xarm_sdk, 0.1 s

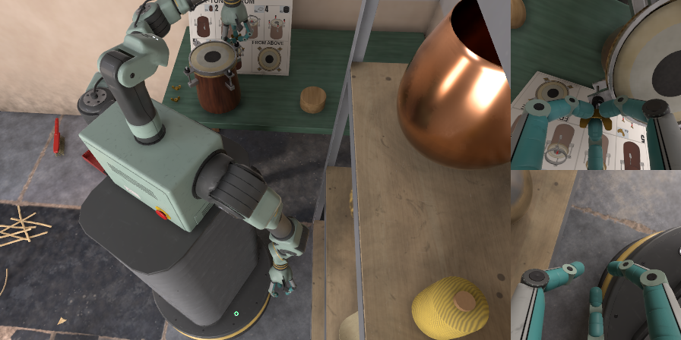R 88 -314 333, -34 -25 -91, -28 95 -15, 36, tips 0 -26 146, 22 13 147, -22 13 147. L 614 218 998, 0 -1 -100, -98 20 -1, 11, tips 0 13 132, 10 -6 131, -13 -8 131. Base. Camera -224 -478 1839, 42 33 -85, 56 -83 -4
right.set_servo_cartesian([88.4, -313.8, 332.8, -170.5, -22.9, -167.2])
right.set_gripper_position(213)
right.move_thumb(0.0, -25.7, 146.4)
right.move_index(22.3, 12.9, 146.7)
right.move_middle(-22.5, 12.9, 146.7)
left.set_servo_cartesian([614.3, 218.2, 998.1, -179.7, -0.4, -101.7])
left.set_gripper_position(63)
left.move_thumb(0.0, 13.2, 131.8)
left.move_index(10.1, -5.8, 131.1)
left.move_middle(-12.5, -8.1, 131.4)
base.move(0.0, 0.0, 0.0)

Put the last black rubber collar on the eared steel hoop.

right.set_servo_cartesian([88.4, -314.1, 332.6, -170.4, -22.8, -167.2])
right.set_gripper_position(214)
right.move_thumb(0.0, -25.7, 147.0)
right.move_index(23.0, 13.0, 146.6)
right.move_middle(-22.0, 13.0, 146.6)
left.set_servo_cartesian([614.7, 216.4, 992.9, -179.8, -0.4, -101.8])
left.set_gripper_position(0)
left.move_thumb(0.0, 11.7, 131.2)
left.move_index(5.4, -3.9, 128.0)
left.move_middle(-4.5, -4.4, 126.9)
